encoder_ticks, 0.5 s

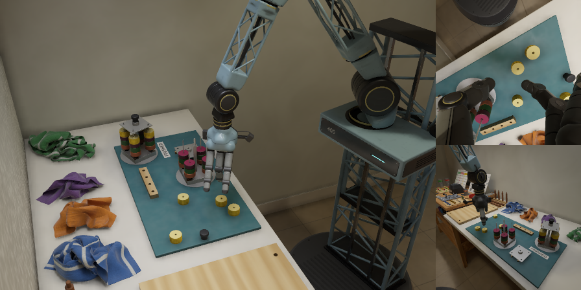R joints 36 29 15 127 -15 26 -56, 530 -198 136, 1 1 -100, 69 72 1, 51, tips 0 -38 176, 30 124 158, 0 36 178, -30 120 161. Torso joints 571. Camera 1273 897 1104, -46 -70 -55, -83 55 0
2458,2376,2217,3489,1879,2342,1411,51,0,-38,176,30,124,158,0,36,178,-30,120,161,571

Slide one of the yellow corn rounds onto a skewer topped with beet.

2315,2435,2171,3514,1855,2253,1526,52,0,-38,176,30,125,157,0,36,178,-30,122,159,571
